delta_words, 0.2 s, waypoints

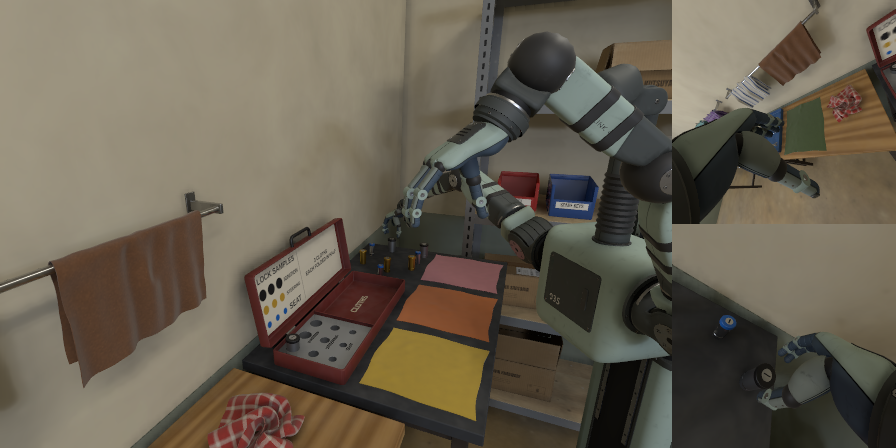R 222 536 1540, -1 100 0, -60 0 80, 54, tips 12 6 105, 20 72 105, 5 73 105, -8 34 55. L 140 145 488, 0 100 0, 99 0 16, 81, tips 13 10 103, 18 -89 104, 3 -89 105, -11 -90 102. Base. Camera 616, -1 30 95, 100 2 0

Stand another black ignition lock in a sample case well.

R down 12 near 1 open 1t500500500i500500500m500500500r500500500 L right 0 tipaway 0 B500500500
